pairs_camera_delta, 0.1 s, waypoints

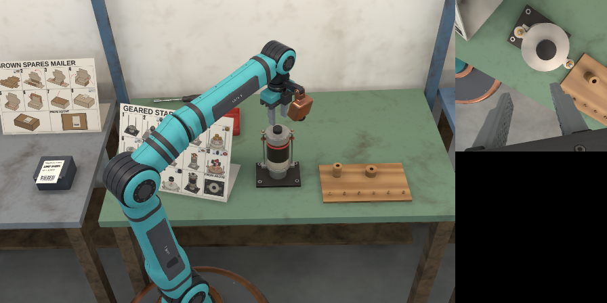R 161 -110 1680, 7 73 68, 73 -51 47, 44. Base. Camera 1391, -7 -73 -68

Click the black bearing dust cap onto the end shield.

done
